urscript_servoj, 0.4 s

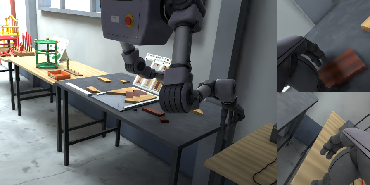R joints -37 21 129 7 -54 16, 292 -331 145, 0 0 -100, 100 0 0, 56, tips 15 11 124, 24 82 125, 5 82 125, -11 40 66, -27 38 59. L joints 22 -4 55 4 -37 -12, 602 217 29, 7 -1 -100, -98 16 -7, 57, tips 15 -10 125, 24 -83 125, 5 -83 125, -11 -40 66, -27 -38 59. Torso joints 610. Base. Camera -753 -814 613, 67 68 -30, 73 -68 7
servoj([-0.6436, 0.3658, 2.2521, 0.1201, -0.9508, 0.2814]) # right
rq_move(107) # right
set_thumb([0.015, 0.011, 0.124]) # right
set_index([0.024, 0.082, 0.125]) # right
set_middle([0.005, 0.082, 0.125]) # right
set_ring([-0.011, 0.040, 0.066]) # right
set_little([-0.027, 0.038, 0.059]) # right
servoj([0.3782, -0.0639, 0.9623, 0.0720, -0.6371, -0.2032]) # left
rq_move(103) # left
set_thumb([0.015, -0.010, 0.125]) # left
set_index([0.024, -0.083, 0.125]) # left
set_middle([0.005, -0.083, 0.125]) # left
set_ring([-0.011, -0.040, 0.066]) # left
set_little([-0.027, -0.038, 0.059]) # left
set_torso([0.610])
set_base([0.000, 0.000, 0.0000])

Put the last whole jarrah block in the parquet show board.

rq_move(106) # right
set_index([0.023, 0.082, 0.125]) # right
servoj([0.3922, -0.0623, 0.9087, 0.0772, -0.5964, -0.2080]) # left
rq_move(126) # left
set_thumb([0.015, -0.014, 0.124]) # left
set_index([0.024, -0.078, 0.125]) # left
set_middle([0.005, -0.077, 0.125]) # left
set_ring([-0.011, -0.039, 0.066]) # left
set_little([-0.027, -0.038, 0.060]) # left
